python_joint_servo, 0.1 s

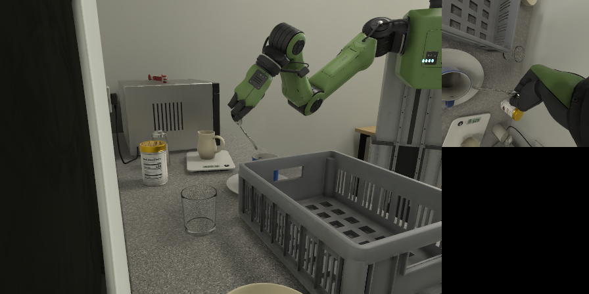R joints 41 35 88 -107 -34, 529 -506 229, -36 -62 -70, 91 -9 -40, 0, tips 16 40 123, 17 54 124, 7 45 63, -10 43 56. Torso joints 812. Camera 1246 -238 362, -88 -39 -27, -40 92 -1
arm.servo_j([0.711, 0.617, 1.545, -1.873, -0.592])
arm.gripper.move(0.000)
arm.move_thumb(0.016, 0.040, 0.123)
arm.move_index(0.017, 0.054, 0.124)
arm.move_middle(0.007, 0.045, 0.063)
arm.move_ring(-0.010, 0.043, 0.056)
torso.move(0.812)

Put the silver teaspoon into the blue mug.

arm.servo_j([0.653, 0.617, 1.592, -1.877, -0.553])
arm.move_thumb(0.017, 0.047, 0.121)
arm.move_index(0.018, 0.045, 0.120)
arm.move_middle(0.007, 0.045, 0.062)
